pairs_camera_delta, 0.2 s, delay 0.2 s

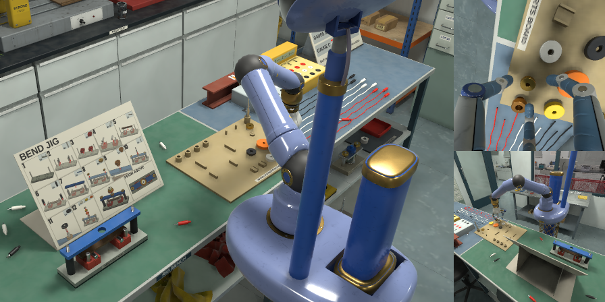R 213 -24 2080, -4 81 58, -61 -48 63, 64, tips 0 -39 147, 35 20 147, -35 20 147. Base. Camera 1218, 5 -81 -58

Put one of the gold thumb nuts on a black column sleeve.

position x=+1 y=+18 z=+11 rotation rx=+0.0 ry=+0.4 rz=+0.3 grip=-17 thumb thumb_x=+0 thumb_y=+10 thumb_z=+0 index index_x=-7 index_y=-4 index_z=+0 middle middle_x=+9 middle_y=-5 middle_z=+0 | base forward=+0 left=+0 turn_left=+0.0
